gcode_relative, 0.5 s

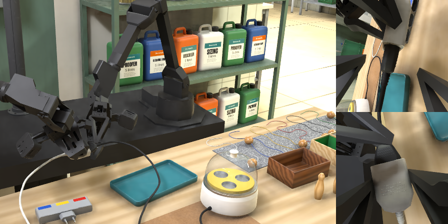R 324 22 923, -41 46 -79, 91 11 -41, 41. L 316 72 909, 85 -38 -37, -40 0 -92, 66. Camera 1354 -330 1466, -80 47 -38, 50 87 3

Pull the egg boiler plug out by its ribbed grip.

T1 G91 G1 X0.0 Y0.0 Z0.0 A0.0 B0.0 C0.0 S31.0
T2 G91 G1 X-0.5 Y-5.3 Z6.8 A0.5 B0.0 C0.4 S66.0
